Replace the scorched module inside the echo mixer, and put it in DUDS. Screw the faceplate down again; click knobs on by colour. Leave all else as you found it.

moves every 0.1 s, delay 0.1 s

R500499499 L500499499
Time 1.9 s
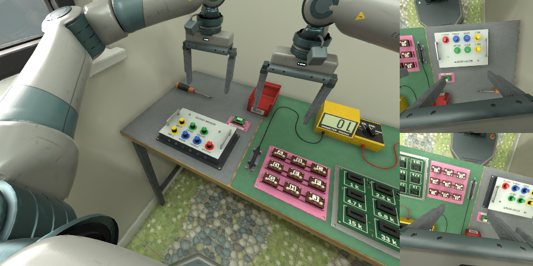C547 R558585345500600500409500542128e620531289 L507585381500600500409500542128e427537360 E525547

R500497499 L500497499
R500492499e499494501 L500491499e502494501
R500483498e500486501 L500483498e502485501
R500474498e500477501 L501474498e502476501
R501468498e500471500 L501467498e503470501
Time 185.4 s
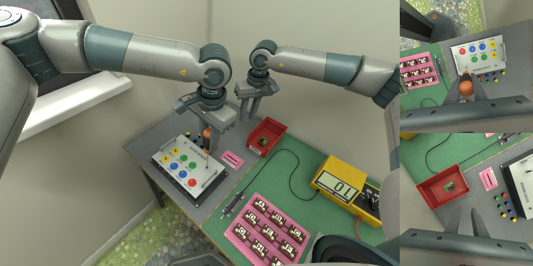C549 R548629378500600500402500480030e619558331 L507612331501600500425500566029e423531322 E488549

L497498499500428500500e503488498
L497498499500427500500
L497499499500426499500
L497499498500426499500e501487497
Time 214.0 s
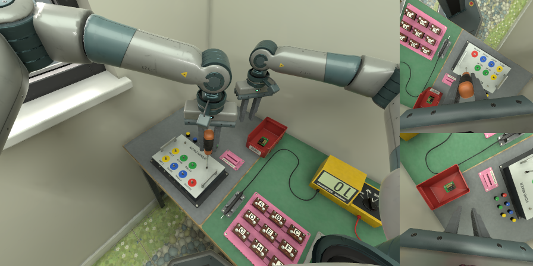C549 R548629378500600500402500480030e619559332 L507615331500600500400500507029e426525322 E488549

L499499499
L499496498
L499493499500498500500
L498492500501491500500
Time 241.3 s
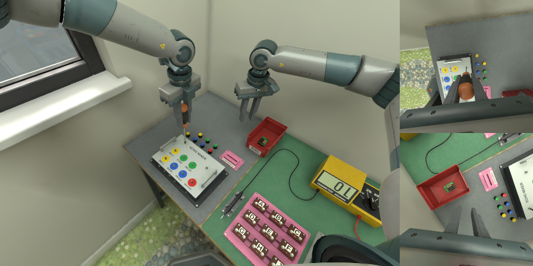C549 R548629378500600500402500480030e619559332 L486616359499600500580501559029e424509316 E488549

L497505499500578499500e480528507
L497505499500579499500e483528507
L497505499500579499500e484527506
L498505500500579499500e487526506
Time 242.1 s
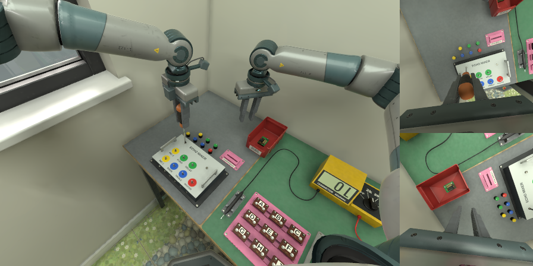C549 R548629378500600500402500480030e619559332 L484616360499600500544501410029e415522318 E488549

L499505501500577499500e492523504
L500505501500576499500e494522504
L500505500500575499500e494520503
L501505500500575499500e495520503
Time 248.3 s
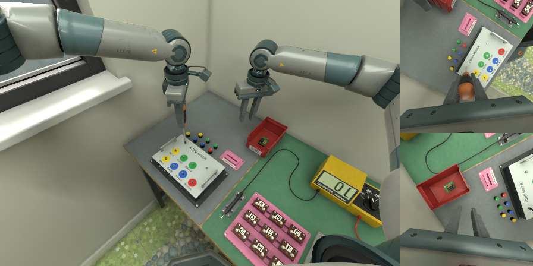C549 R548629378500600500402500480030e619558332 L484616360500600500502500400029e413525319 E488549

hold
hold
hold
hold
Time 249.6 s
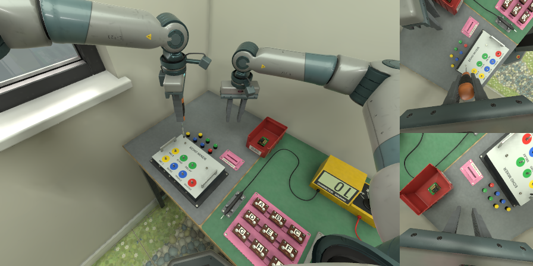C549 R529632378500600500400500509034e605561339 L481605358500600501492501400029e409519315 E488549

R430509499501531500500 L455487469500529500500
R431509500501531500500 L448490464500532500500e447497475
R431508500501531500500 L445491462500533500500
R434509500500530501500 L444491461499533501500
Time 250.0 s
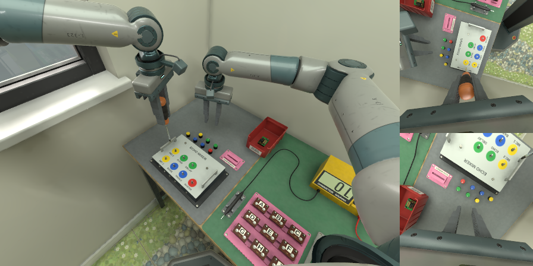C549 R507635379500600500409500542034e586564346 L467602348501600501459501409029e393517307 E488549

R438513499500528501500 L443491460499533501500
R450523499501523501500 L443492461499534501500
R463532499501517500500 L443492461500534501500e446506458
R479533500 L444492461500534501500e448506455
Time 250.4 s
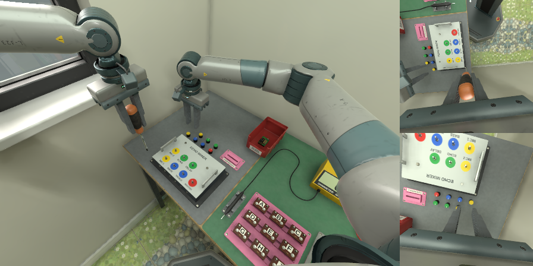C549 R490641379500600500424500565034e570569349 L448599335501600501428501430029e374519295 E488549

R490528500 L445491461500533501500e450507452
R497517499 L447492462499532501500e454510452
R500508499 L450492465499530501500e459511453
L460494471499524500500e468510460
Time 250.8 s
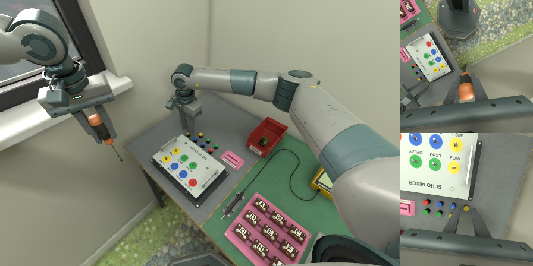C549 R487649379500600500427500568034e566573348 L431597323501600501408501461029e358521279 E488549

L471495479499518501500
L484497487
L493498494500505501500
hold
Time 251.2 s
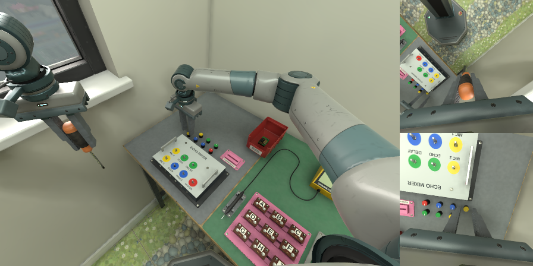C549 R487649379500600500427500568034e567573349 L423596318500600500403500476029e353523271 E488549

hold
hold
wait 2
L503499499
R502499500
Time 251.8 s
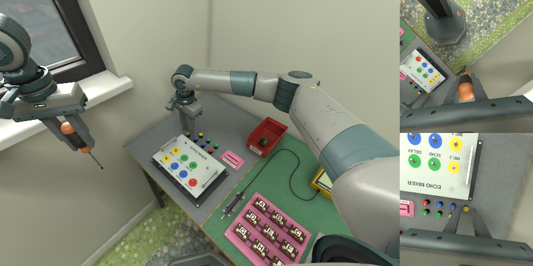C549 R487649379500600500427500568034e567573348 L423596318500600501403500476029e353523271 E488549

L503499499
hold
R501499499
hold
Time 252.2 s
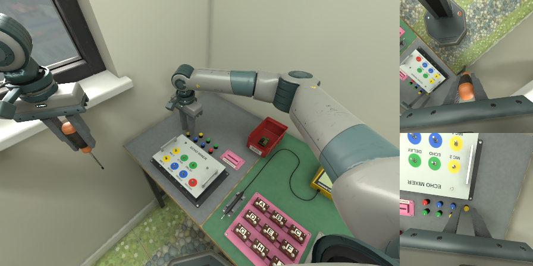C549 R487649379500600500427500568034e567573348 L423596318500600501403500476029e353523271 E488549

hold
R501506499500501501500
R501513499
R501519498
R501519498
R501513498500500500500
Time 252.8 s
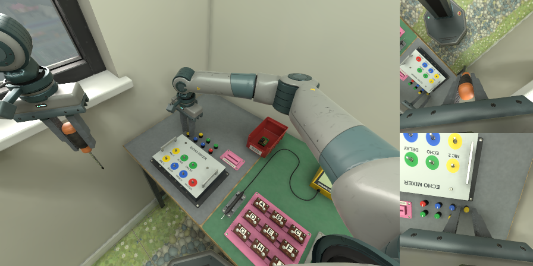C549 R487653379499600500427499569034e567576348 L423596318500600501403500476029e353523271 E488549

R501507499
hold
hold
hold
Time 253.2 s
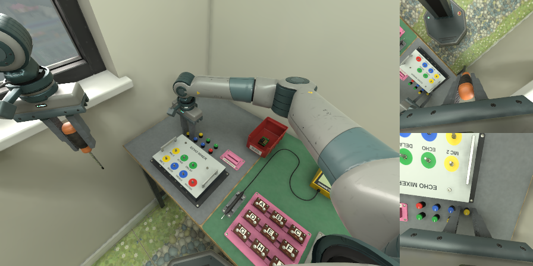C549 R487656379500600500427500569034e567577348 L423596318500600501403500476029e353523271 E488549

R501499499500500500466
hold
hold
hold
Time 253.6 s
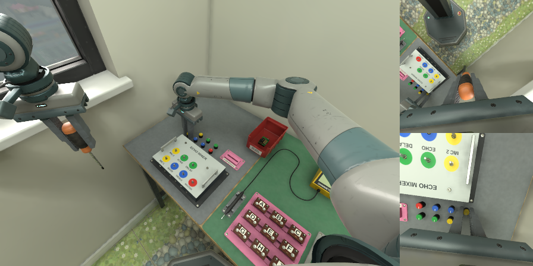C549 R487656379500600500427500569018e566577348 L423596318500600501403500476029e353523271 E488549

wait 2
R501495499
R501489499
R501477499
R501463499
R498455495
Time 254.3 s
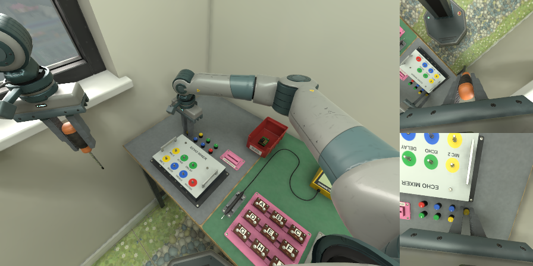C549 R487650379500600500427500569018e567574348 L423596318500600501403500476029e353523271 E488549

R495454488
R489463475
R482476462
R476487451
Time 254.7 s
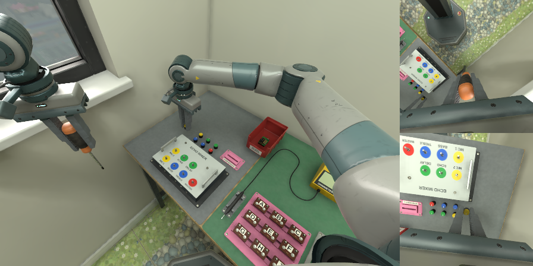C549 R484638373499600501427499569018e567568349 L423596318500600501403500476029e353523271 E488549

R473494445
R471497442e476501501
R471499441
R473501445
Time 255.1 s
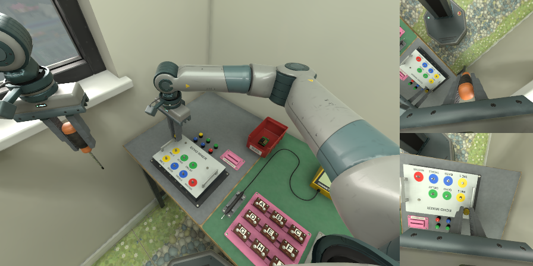C549 R475636355500600501427499569018e560568350 L423596318500600500403500476029e353523271 E488549

R477503452
R483507464
R490512478 L502498500
R496512489
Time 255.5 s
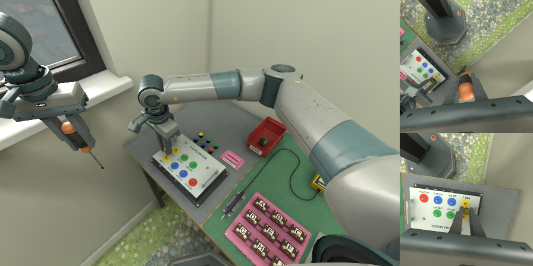C549 R468638342500600500427500569018e553570349 L424596318500600501403500476029e353523271 E488549

hold
hold
R501500498
hold
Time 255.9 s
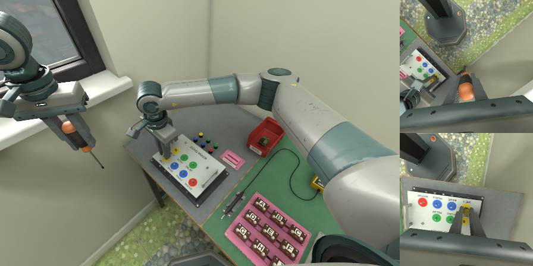C549 R468640341500600500427500569018e553572349 L424595318500600501403500476029e353523271 E488549

hold
hold
R501501500
R501503500
R501505500
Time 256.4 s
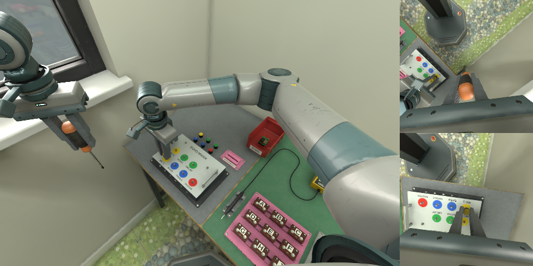C549 R468641341500600500427500569018e553572349 L424595318500600501403500476029e353523271 E488549

R501505499
R501505499
R501505499
hold
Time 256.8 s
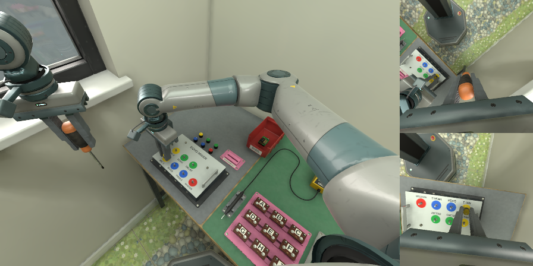C549 R468643341500600500427500569018e553573349 L424595318500600501403500476029e353523271 E488549

hold
hold
hold
R501503499
R501507499
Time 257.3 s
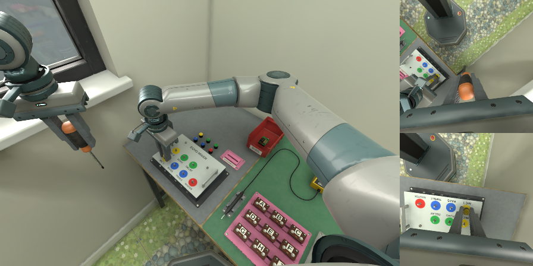C549 R468644341500600500427500569018e553574349 L424595318500600501403500476029e353523271 E488549

R501510499
R501512499 L501499499
hold
hold
